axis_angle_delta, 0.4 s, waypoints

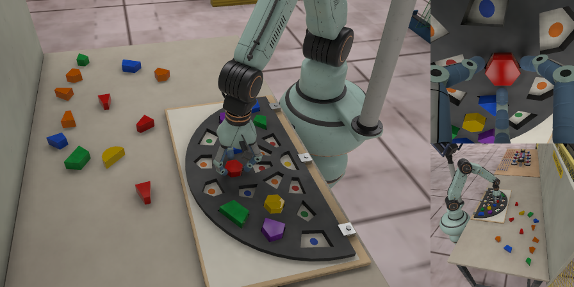R 361 293 49, 0 1 -100, 85 -52 -1, 52, tips 0 -34 147, 29 17 147, -30 17 147. Base. Camera 583 918 742, -19 -70 -69, -97 24 2

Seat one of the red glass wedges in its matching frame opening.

position: 8.9 -11.0 2.7; rotation: 0.17 0.04 0.98 1.6; gripper: 5.2; thumb: 0.0 0.0 0.0; index: 0.0 0.0 0.0; middle: 0.0 0.0 0.0
base: 0.0 0.0 0.0
